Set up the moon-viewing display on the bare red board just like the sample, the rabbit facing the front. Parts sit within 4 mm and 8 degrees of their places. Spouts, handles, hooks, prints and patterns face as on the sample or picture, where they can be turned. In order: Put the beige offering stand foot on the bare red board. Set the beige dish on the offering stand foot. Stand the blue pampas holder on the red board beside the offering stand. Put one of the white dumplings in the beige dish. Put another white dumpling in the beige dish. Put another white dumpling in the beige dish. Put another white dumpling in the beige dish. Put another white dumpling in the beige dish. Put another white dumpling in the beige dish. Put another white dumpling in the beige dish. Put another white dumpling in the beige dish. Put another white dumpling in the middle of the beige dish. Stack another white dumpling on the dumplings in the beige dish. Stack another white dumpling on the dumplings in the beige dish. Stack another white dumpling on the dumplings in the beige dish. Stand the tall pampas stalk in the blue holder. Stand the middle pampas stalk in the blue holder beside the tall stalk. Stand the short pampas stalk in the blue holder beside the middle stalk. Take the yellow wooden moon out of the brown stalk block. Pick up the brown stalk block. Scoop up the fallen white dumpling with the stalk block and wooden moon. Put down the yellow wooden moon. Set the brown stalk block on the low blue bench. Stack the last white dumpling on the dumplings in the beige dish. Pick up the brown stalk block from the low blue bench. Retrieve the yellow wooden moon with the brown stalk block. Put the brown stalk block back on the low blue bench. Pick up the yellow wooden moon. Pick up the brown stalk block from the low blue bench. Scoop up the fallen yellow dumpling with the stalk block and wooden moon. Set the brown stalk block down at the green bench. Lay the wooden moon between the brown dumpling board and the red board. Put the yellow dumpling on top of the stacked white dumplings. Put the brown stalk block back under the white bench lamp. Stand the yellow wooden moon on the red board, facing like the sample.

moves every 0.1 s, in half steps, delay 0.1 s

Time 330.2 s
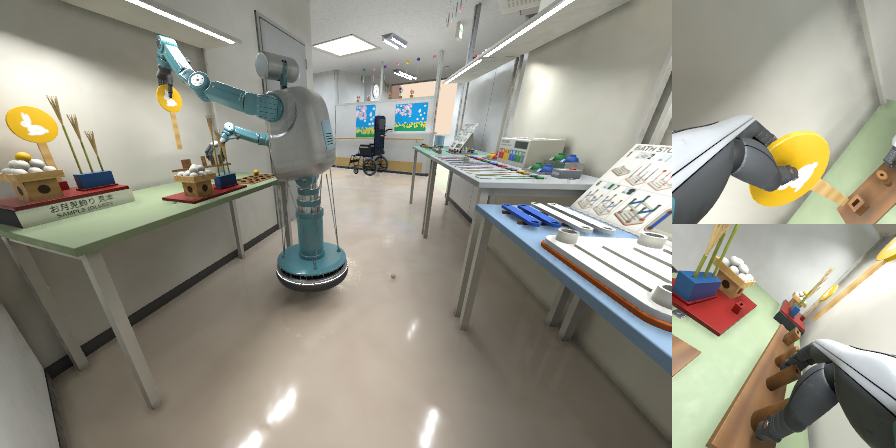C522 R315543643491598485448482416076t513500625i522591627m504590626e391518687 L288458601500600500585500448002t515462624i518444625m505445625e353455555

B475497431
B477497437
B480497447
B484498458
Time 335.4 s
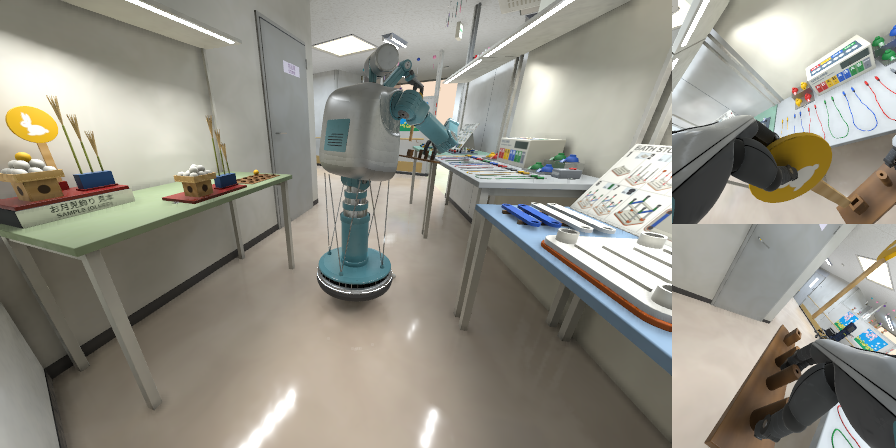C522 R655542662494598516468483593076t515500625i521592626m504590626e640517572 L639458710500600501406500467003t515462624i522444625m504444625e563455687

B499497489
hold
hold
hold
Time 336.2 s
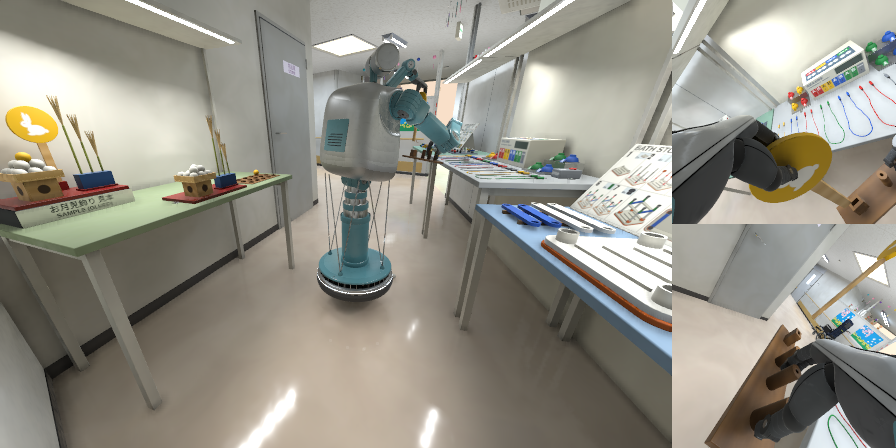C522 R658542658495599516470483594076t515500625i521592626m504590626e640517567 L643457706500600501405500469003t515462624i522444625m504444625e567455684

R493502493500500500500 L500508510500498500500
R489508485 L502522519498494502500
R484520478496498497500 L496544522495486503500
R479528473493498496500 L488562518493482503500
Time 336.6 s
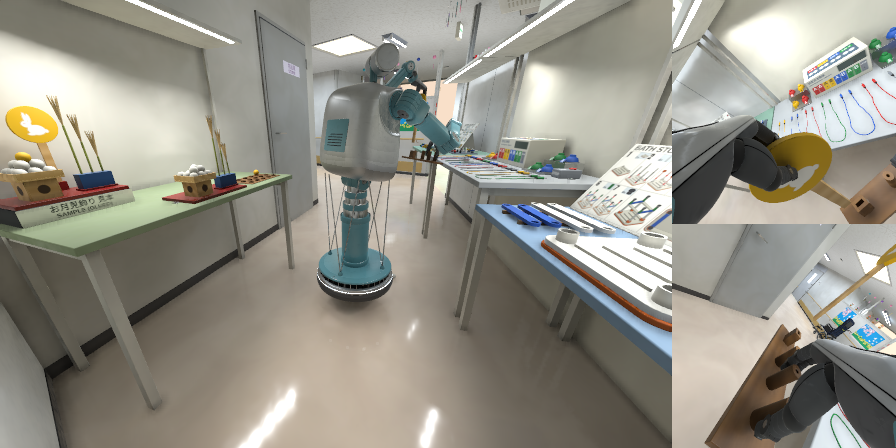C522 R656544656495599515470484594076t515501625i521592626m504590626e640519565 L643461708499600499406499466003t515462624i522444625m504444625e567456685

R474534466491496496500 L483580515491478504500e482570541
R475538462489496494500 L479588512489474506500e476572538
R473542460489496494500 L478594510489472506500e477576532
R475542460489498494500 L476594509489472506500
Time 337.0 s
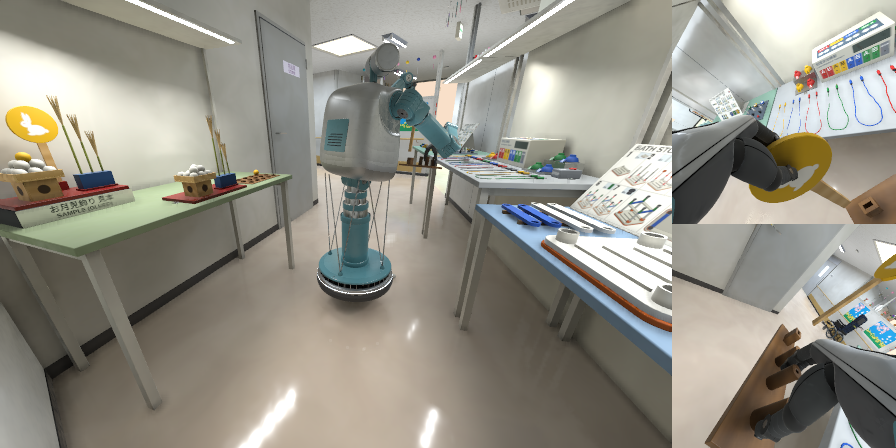C522 R651552648500600507467494594076t515501625i521592626m504590626e639523560 L639478711497600492413493451003t515462624i522444625m504444625e564470692

R475542460489496496500 L476594509489472506500
R475540460489496496500 L474594509489472506500
R473542462489496494500 L474594507489474506500
R477542463489498494500 L472594507489474506500
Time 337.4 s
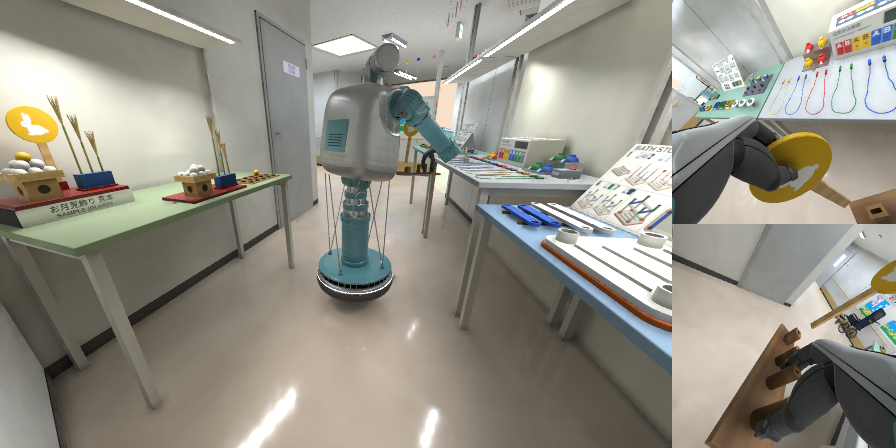C522 R646561640504600498465504593076t515501625i521592626m504590626e638527553 L634498713496599484426486435003t515462624i522444625m504444625e559486696

R477542463489496494500 L473594503491472506500
R477542463489496494500 L471594502491472506500
R476542465489496496500 L469594500489474506500
R478542465489498496500 L470594498489474506500
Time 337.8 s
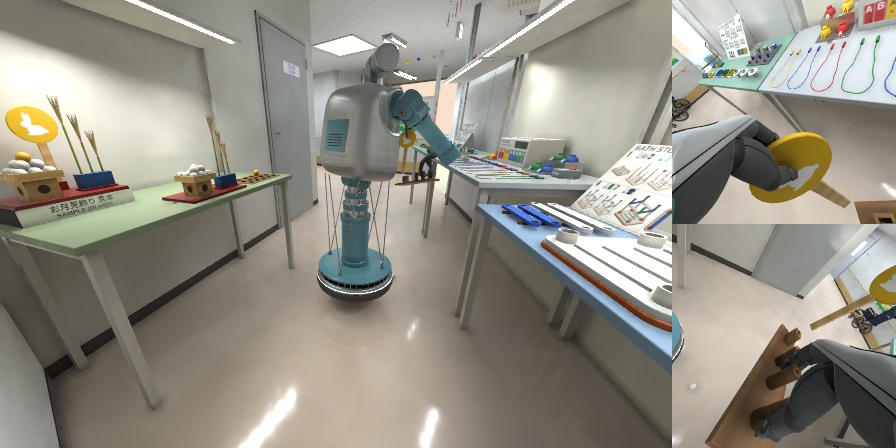C522 R641571631510599489463514592076t515501625i521592626m504590626e635530547 L628518713496597475441478423003t515462624i522444625m504444625e553500697

R479544463487498493500 L470594496489472506500
R481542464487496493500 L469594494491472506500e465550493
R480542465489496494500 L465594493491472506500
R480542467489496494500 L465594491491474506500
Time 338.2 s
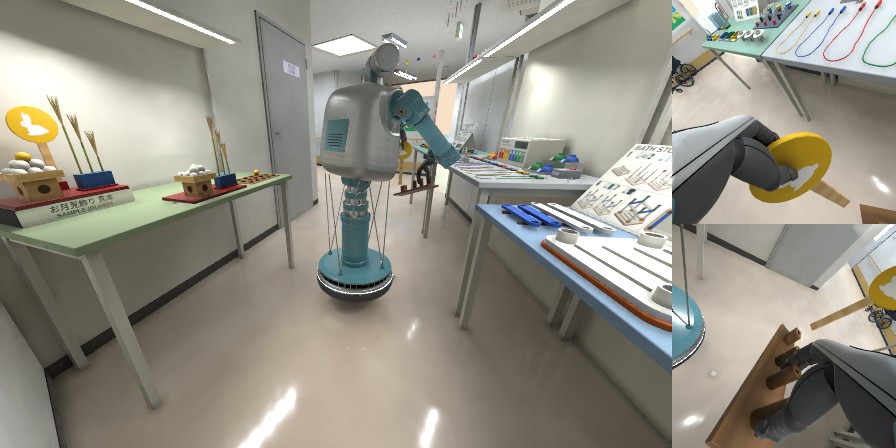C522 R637580623515597479462525589076t515501625i521592626m504590626e633533543 L621538712498594467459469414003t515462624i522444625m504444625e546512696

R480544465489496494500 L464594487489472504500
R482542468489496494500 L464594485489472504500
R484542468489498494500 L462594484489472506500
R484542468489498494500 L461594482491474506500
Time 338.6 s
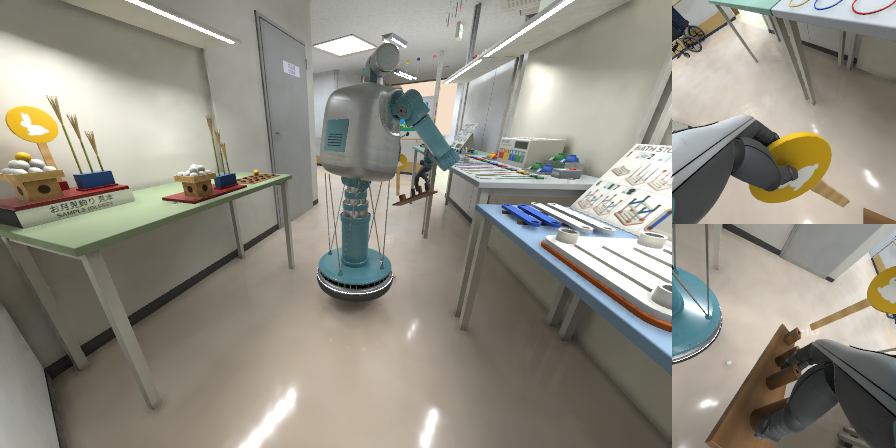C522 R634589616521593471461535585076t515501625i521592626m504590626e631535540 L614558709502592460478461411003t515462624i522444625m504444625e539523692

R486544469489496494500 L459594480491474506500
R484544468487496495500 L460594478489472504500
R486542469487498493500 L458594475489472506500e464534474
R486542471489498494500 L458594473491472506500e466532475
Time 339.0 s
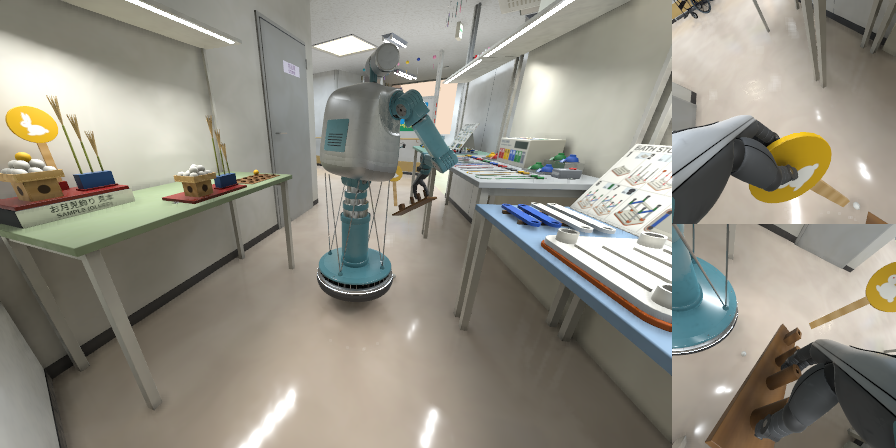C522 R631599609526589463461545580075t515501625i521592626m504590626e628537538 L605579704507588453498453412003t515462624i522444625m504444625e531532687

R487542471489496494500 L457594471491472506500
R487544471489496494500 L455596469489472504500
R487544471489496494500 L455594469489474504500
R487544471489496494500 L454594466491474506500
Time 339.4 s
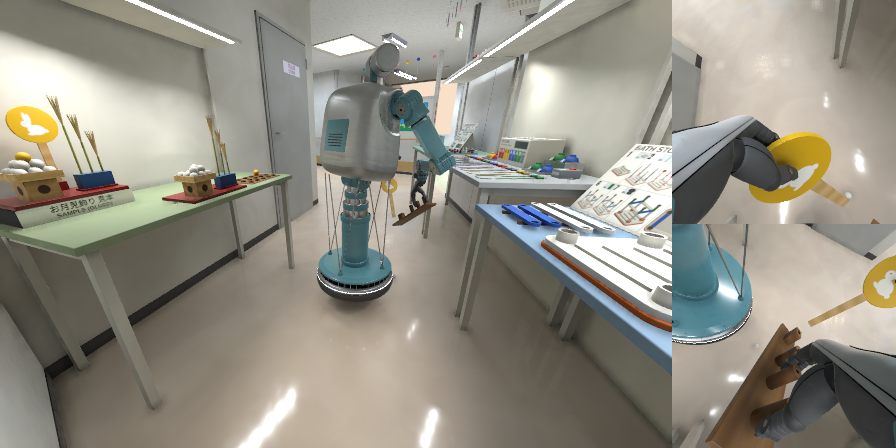C522 R628608602532584456462554575075t515501625i521592626m504591626e625539537 L596599698514585449517447417002t515462624i522444625m504444625e524539681

R489542471489496494500 L454594464491472506500
R489544471487498493500 L452594464491472506500
R489544471487498493500 L453594462489472504500
R489542473489496494500 L453592462489472504500
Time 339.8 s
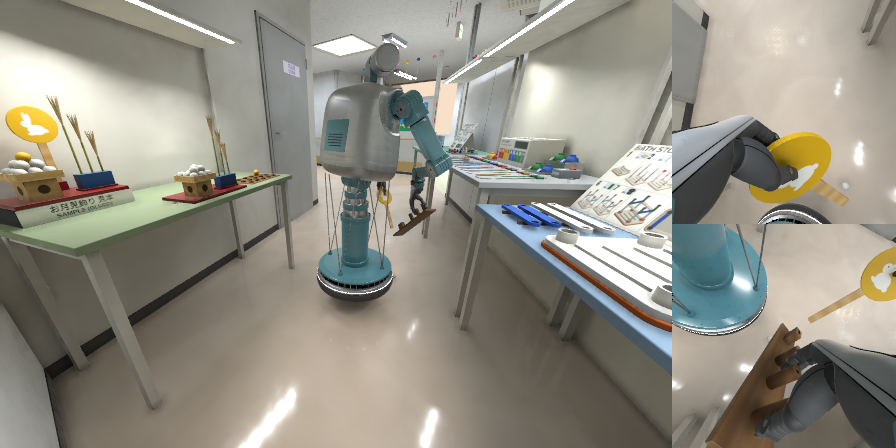C522 R627618595537577448464563568075t515501625i521592626m504591626e622541538 L587619690521582446536442426002t515462624i522444625m504444625e520545672

R493538476491496496500 L455584462491476504500
R494534480491498496500 L458572463493480505500
R498524489495498497500 L468552467495484503500
R503512496496498497500 L477530471498490502500i498519491
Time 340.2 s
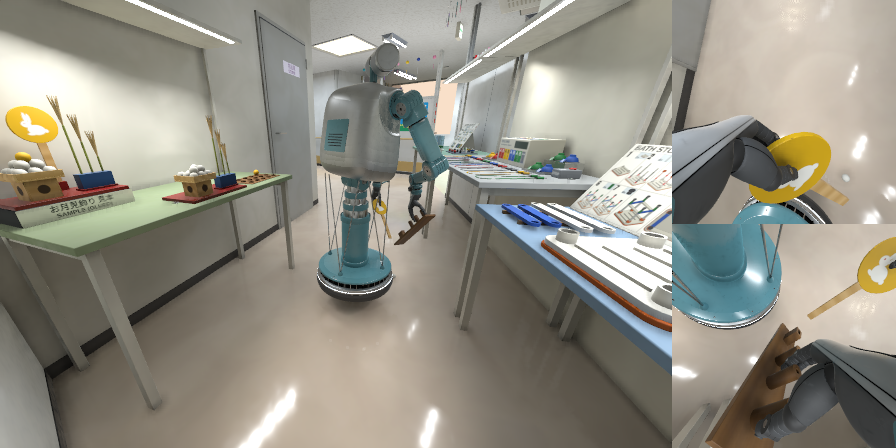C522 R625626590541572443465570563075t515501625i521592626m504591626e619543540 L578636682528579445549439438002t515462624i522444625m504444625e518548665

R502504498t501530499i498488501m501484498 L487514483
hold
hold
hold
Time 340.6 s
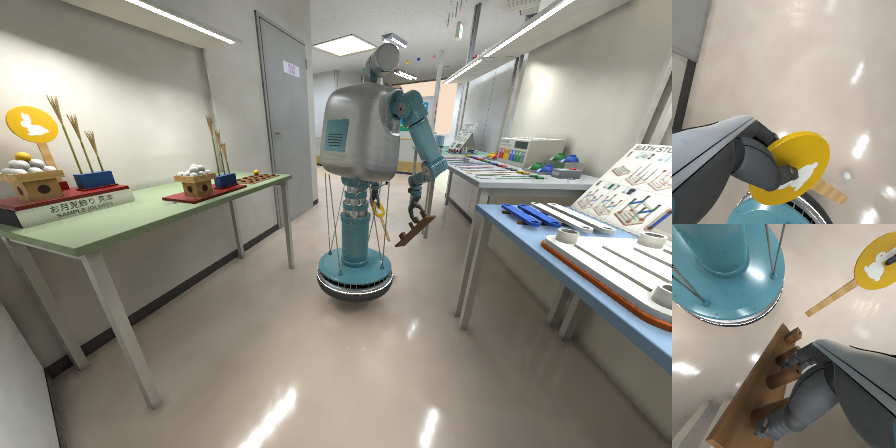C522 R626627590542570443465571561075t515502625i521593626m503591626e618544541 L576639679529579445551439439002t516462624i521444625m504445625e516549663

R500502500 L500502500
R500510500e500510500 L498510498e502512492
R498520500e498526500 L498522498498500502500e502526488
R498530500e498540498 L498532498e500540490
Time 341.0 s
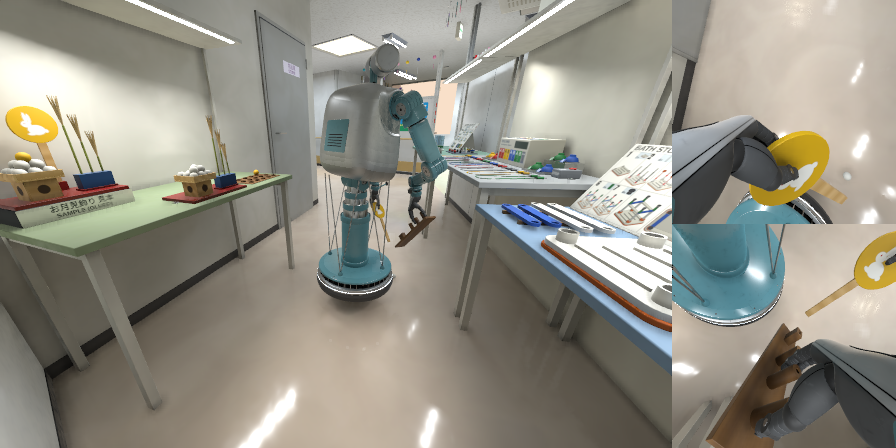C522 R626628590542571443465571561075t515502625i521593626m503591626e618544541 L575640678529578445551439439002t516462624i520444625m504445625e517550662

R500540500500500502500e500548498 L500540500e500548492
R500548500e500552500 L498550500e502550490
R498554500e498552502 L500554500e506550491
R498550502e500550500 L500552500e505548493
